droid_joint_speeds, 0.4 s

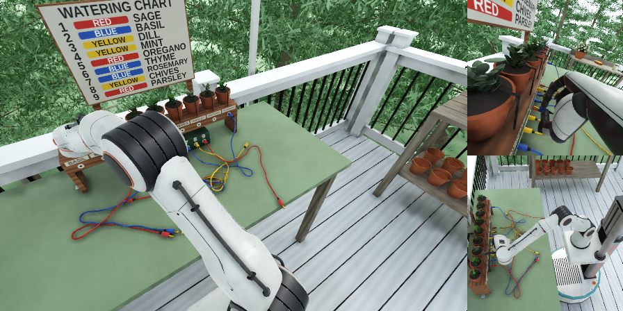R joints -21 38 81 -82 93 115, 738 41 130, 34 -23 -91, -10 -97 21, 0, tips 22 50 155, 30 76 158, 10 64 88, -14 62 79, -31 60 72. Torso joints 471. Base. Head -33 44. Camera 11 113 721, 61 -39 -69, -54 -84 0

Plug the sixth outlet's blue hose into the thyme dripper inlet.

[0.00, 0.04, -0.04, -0.01, 0.03, 0.01, 1.00, -0.002, -0.010, 0.005, -0.003, 0.011, 0.008, 0.000, 0.000, 0.000, 0.000, 0.000, 0.000, 0.002, -0.001, 0.001, 0.000, 0.000, 0.000, 0.000, 0.00, 0.00]
